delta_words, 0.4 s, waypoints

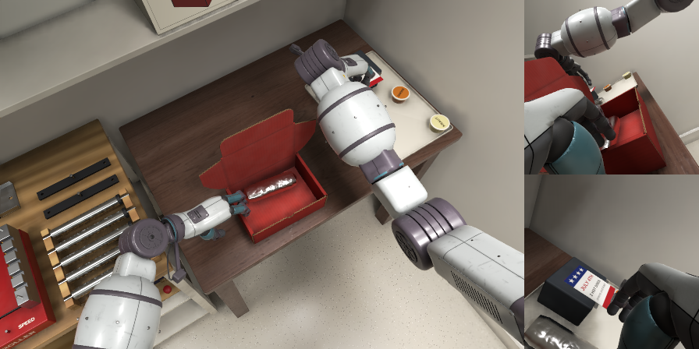R 201 873 722, 8 99 5, 84 -10 53, 60, tips 22 18 153, 30 98 155, 5 98 154. L -124 917 342, 29 93 21, -72 36 -60, 62, tips 21 -17 153, 30 -99 155, 6 -100 154. Base. Camera 1754, -4 89 46, 100 5 0

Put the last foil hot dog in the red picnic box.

R left 3 down 97 away 6 tipnear 2 cw 1 tipleft 3 close 2t500501500i500499500m500499500 L right 0 open 1t500500500i500500500m500500500 B500500500
